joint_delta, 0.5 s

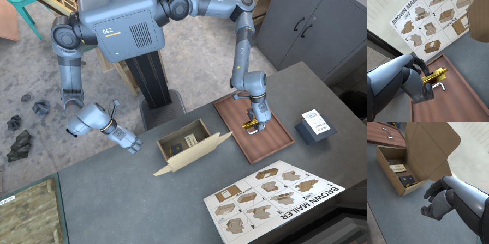R joints 13 32 -6 118 -136 85 173, 491 -123 968, 0 -1 -100, 82 57 -1, 23, tips 17 27 123, 25 67 125, 6 67 125, -14 67 121. L joints 6 78 -24 110 43 -50 51, 560 426 917, 1 1 -100, -98 -18 -1, 9, tips 17 -28 108, 25 -61 109, 6 -45 63, -14 -42 57. Torso joints 692. Base. Camera 770 68 1690, -38 5 -92, 30 95 -7

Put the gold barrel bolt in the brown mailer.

R499500500501500499500501t500500500i500500500m500500500r500500500 L435503516672397405640491t501497497i500505498m500500500r500500500 B500500500
